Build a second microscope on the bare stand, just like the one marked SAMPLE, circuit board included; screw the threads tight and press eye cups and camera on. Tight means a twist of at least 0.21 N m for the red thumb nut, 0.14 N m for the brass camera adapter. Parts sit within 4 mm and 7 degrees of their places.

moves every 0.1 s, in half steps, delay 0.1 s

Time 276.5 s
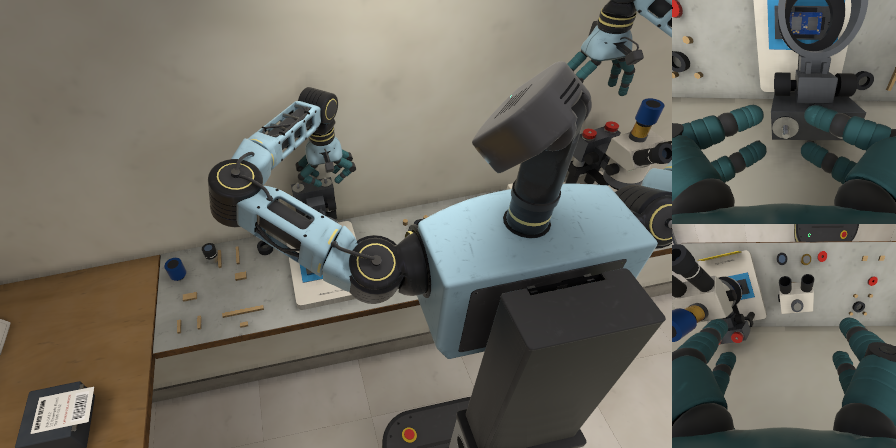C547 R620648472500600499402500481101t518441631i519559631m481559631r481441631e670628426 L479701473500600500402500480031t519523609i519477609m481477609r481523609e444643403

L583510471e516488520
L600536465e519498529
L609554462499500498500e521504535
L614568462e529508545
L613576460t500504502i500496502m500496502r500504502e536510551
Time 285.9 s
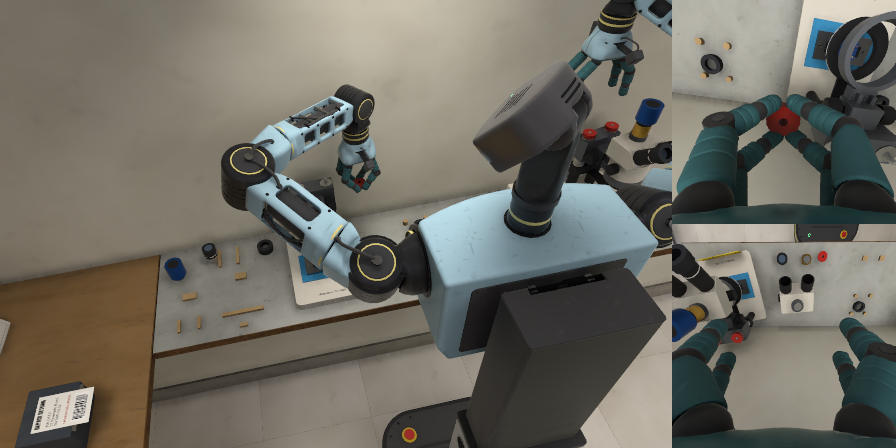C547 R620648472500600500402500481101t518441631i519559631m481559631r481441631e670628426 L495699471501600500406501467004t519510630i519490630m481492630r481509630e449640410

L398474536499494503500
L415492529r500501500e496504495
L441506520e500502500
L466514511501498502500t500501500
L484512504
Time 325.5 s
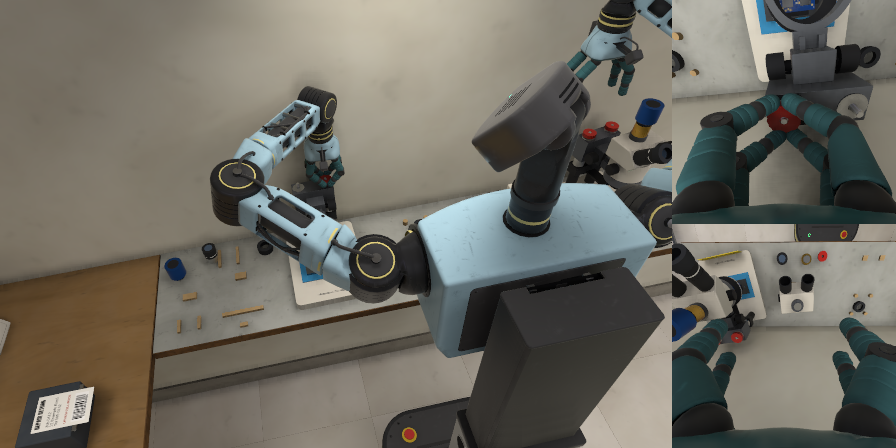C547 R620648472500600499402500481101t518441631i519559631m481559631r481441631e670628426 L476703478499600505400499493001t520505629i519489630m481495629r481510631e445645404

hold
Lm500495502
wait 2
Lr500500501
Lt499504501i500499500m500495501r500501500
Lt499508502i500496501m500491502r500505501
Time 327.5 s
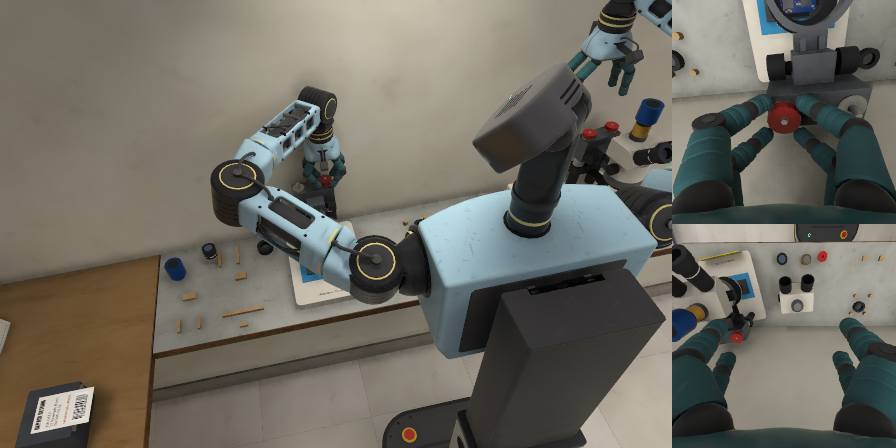C547 R620648472500600500402500481101t518441631i519559631m481559631r481441631e670628426 L477702477499600505400499491021t518518631i519482631m481482631r481518631e445645405

L507464495
L518454491500496500500
L543460484500490500500
L572474476500484500500
L600496470500478500500e522480524
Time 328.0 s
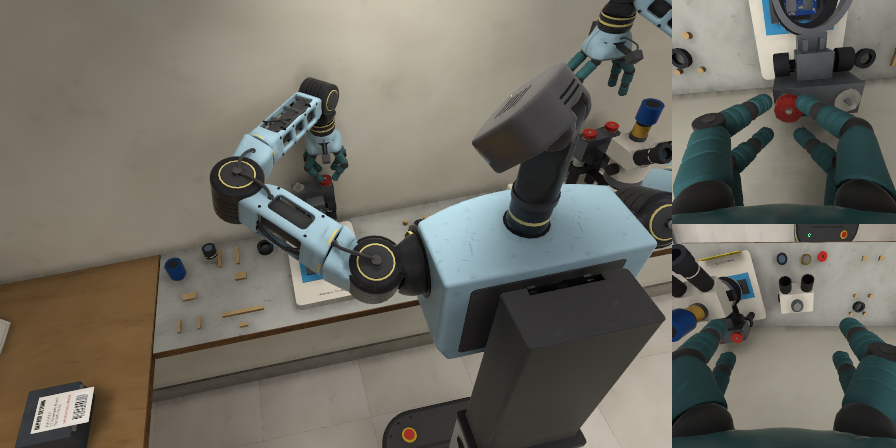C547 R620648472500600499402500481101t518441631i519559631m481559631r481441631e670628426 L479696477499600506401499489021t518518631i519482631m481482631r481518631e445643405

L619512464499472498500t500503500i500497500m500497500r500503500e530480534
L628526461497466499500
L632536458497460499500
L629542457497456497500i500499500
L627546457499452496500e557494556
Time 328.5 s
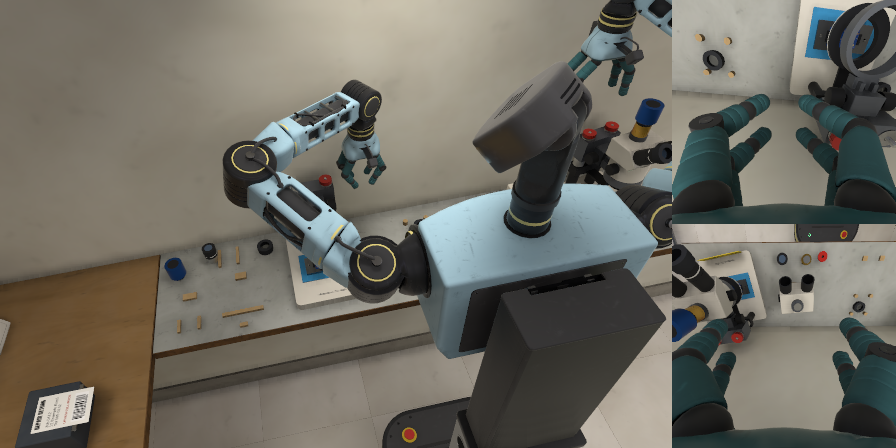C547 R620648472500600499402500481101t518441631i519559631m481559631r481441631e670628426 L502698470497600505405498470026t518521631i519479631m481479631r481520631e451639412

L625548458499450496500e564494557
L623548459499450496500e570496557
L620548462499448496500e575502558
L617548463499448496500e578506554
L615550464499448496500e583508552
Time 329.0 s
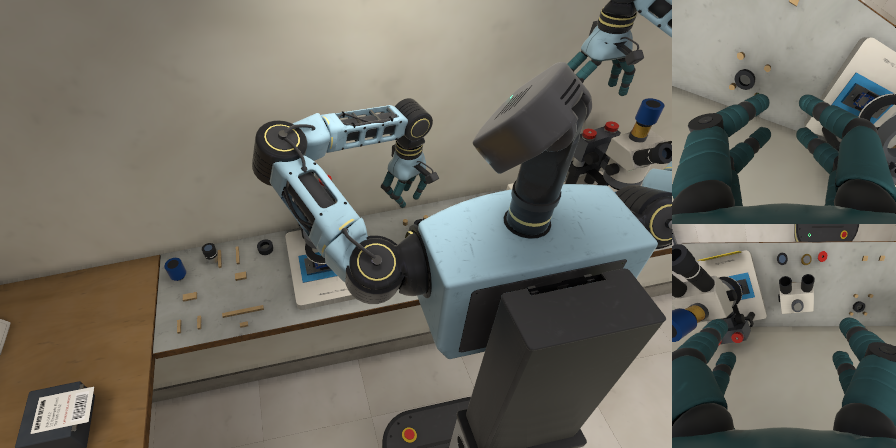C547 R620648472500600499402500481101t518441631i519559631m481559631r481441631e670628426 L527708463496600502421499439027t518521631i519479631m481479631r481521631e464638423

L614550462500450496500
L614552462500450496500
L616556461500450496500
L618558463500450496500
L620562462500450496500e609530530
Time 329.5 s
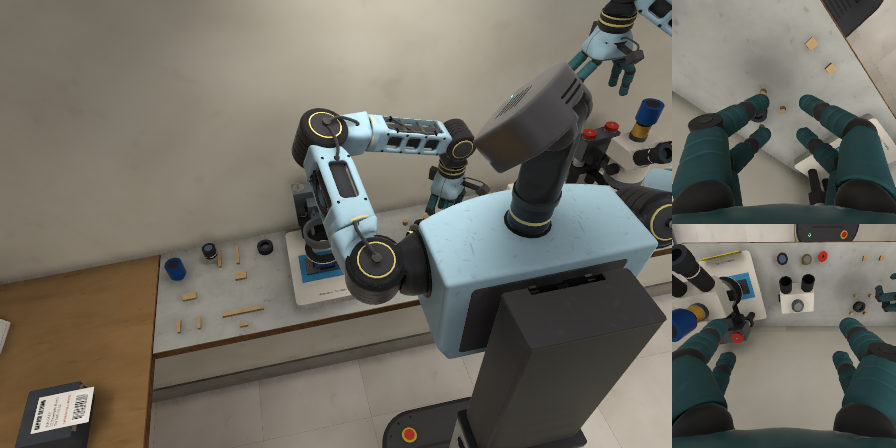C547 R620648472500600500402500481101t518441631i519559631m481559631r481441631e670628426 L551718456497600501447499415027t518521631i519479631m481479631r481521631e482640433

L622562461500452496500
L620566462500456496500
L618568461500460496500
L612570463502464495500
L599568468502472495500e594566495
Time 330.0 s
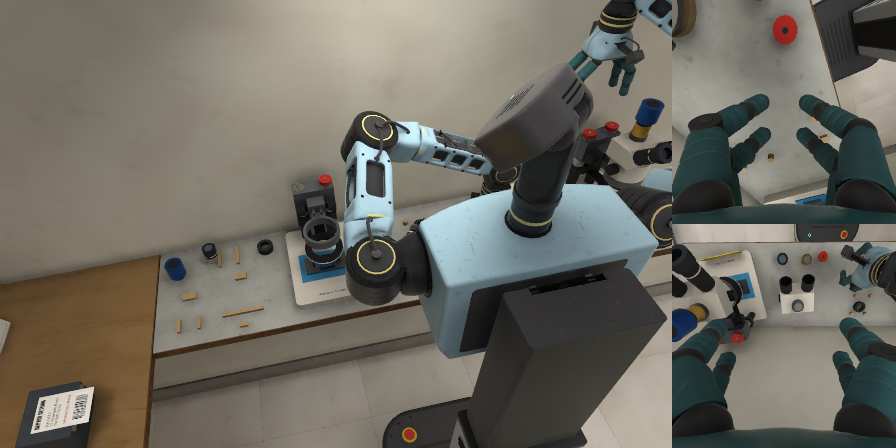C547 R620648472500600499402500481101t518441631i519559631m481559631r481441631e670628426 L575731448498600499477499403027t518521631i519479631m481479631r481521631e505648438

L579562473503478497500e568574494
L553552482501486497500e542572493
L530538489501490497500e526558495
L513524495
hold
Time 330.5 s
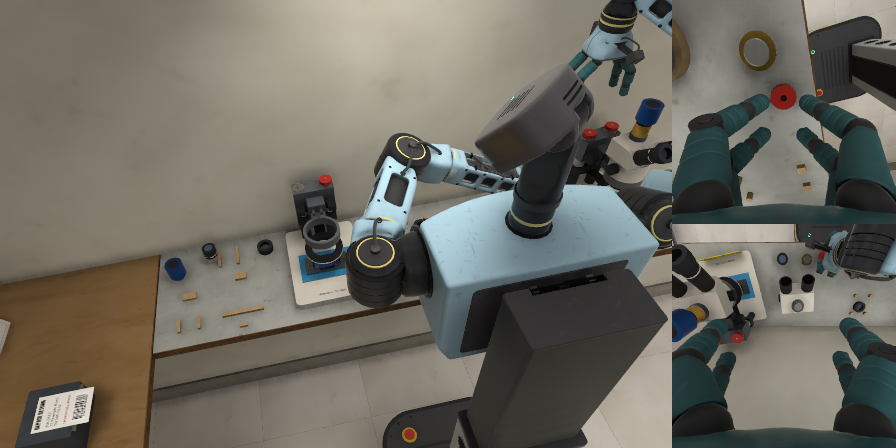C547 R620648472500600499402500481101t518441631i519559631m481559631r481441631e669628426 L590743444499600499492499400027t518521631i519479631m481479631r481521631e519661437

hold
hold
hold
L497504499
L497510499e497518499
L497522499e495536498
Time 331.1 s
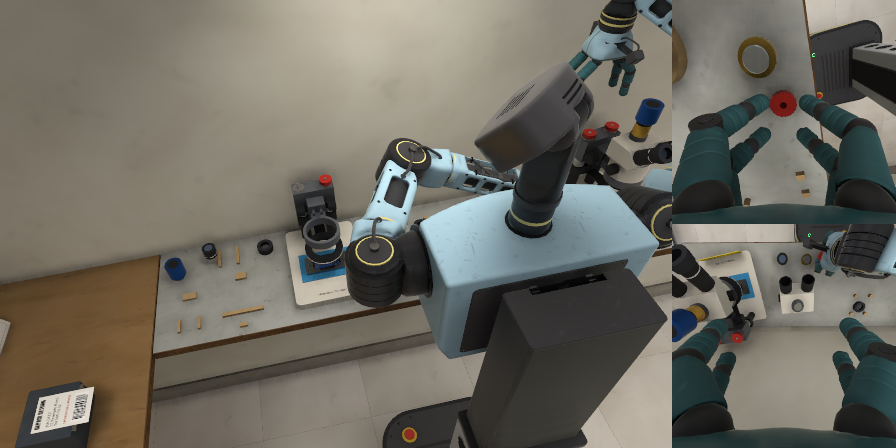C547 R620648472500600499402500481101t518441631i519559631m481559631r481441631e669628426 L591745444500600500493500400027t518521631i519479631m481479631r481521631e520663437

L497532497e494550496
L497538497e493554494
L497540499502500499500e502546493
L497534499
L499524498
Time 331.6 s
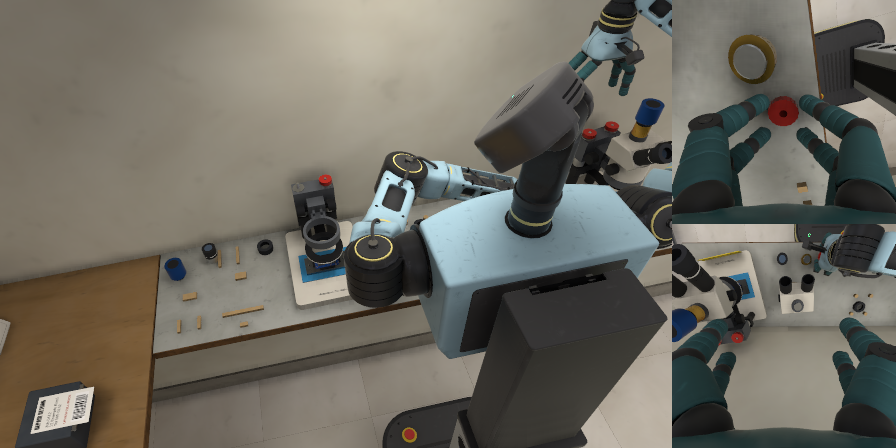C547 R620648472500600499402500481101t518441631i519559631m481559631r481441631e669628426 L591751444500600500493500400027t518521631i519479631m481479631r481521631e519671436

hold
L499504496
hold
Lt500495500i500505500m500505500r500495500
hold
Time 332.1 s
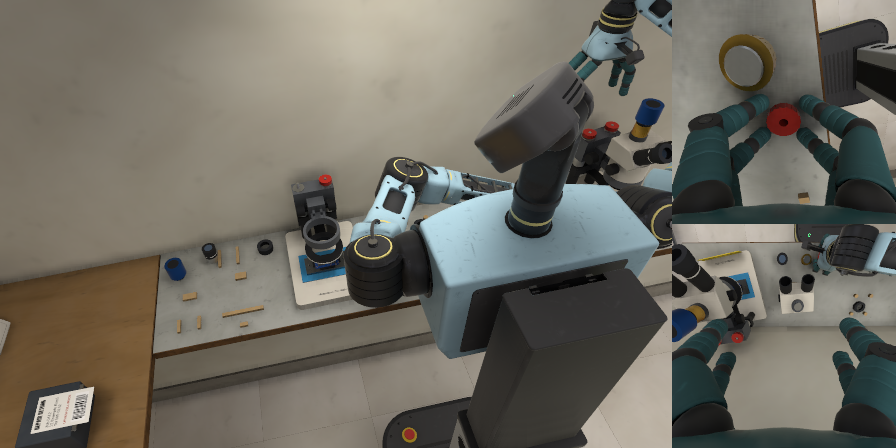C547 R620648472500600499402500481101t518441631i519559631m481559631r481441631e669628426 L591754444500600500493500400026t518521631i519479631m481479631r481521631e519674435

Lt500495500i500505500m500505500
Lt500495500i500505500m500505500r500495500
Lt500495500i500505500m500505500r500495500
Lt500498499i500503499m500503499r500498499
Lt500495498i500509497m500509497r500492497
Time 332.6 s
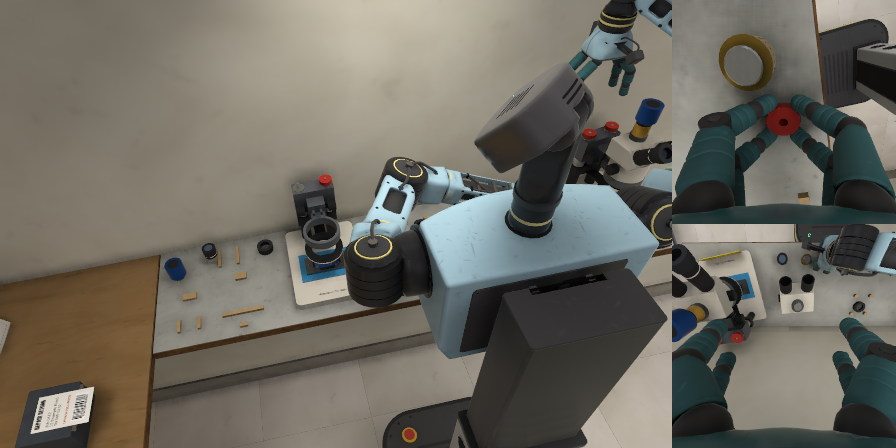C547 R620648472500600499402500481101t518441631i519559631m481559631r481441631e669628426 L591754444500600500493500400011t518513631i519487631m481486631r481513631e519674435

Lt500491496i500514494m500514494r500487494
Li500512495m500512495r500488495
L499494498
L499486498r500492497
L497474499i500505498m500507497r500496498
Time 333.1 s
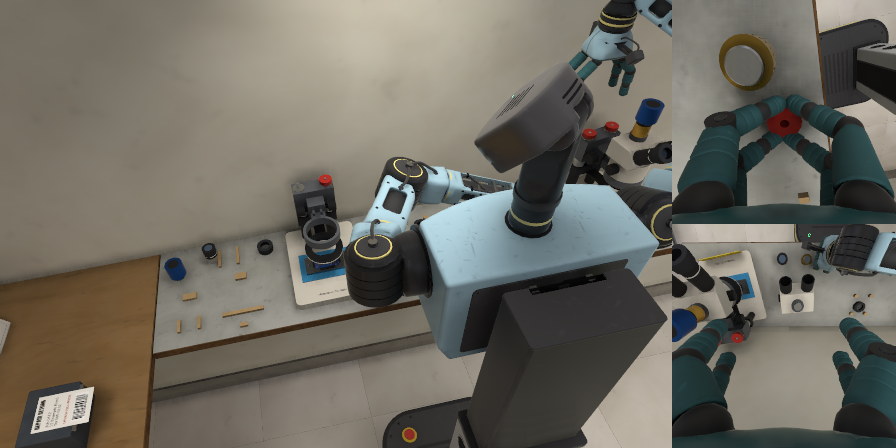C547 R620648472500600499402500481101t518441631i519559631m481559631r481441631e669628426 L591754444500600501493501400000t519509629i519495628m481492629r481506628e519674435

L497462497i500503499
L487450494500502500500
L471436490
L446428486500506500500i500506497m500507497r500494498
L420422485500508500500t499495498i500508496m500508496r500492497
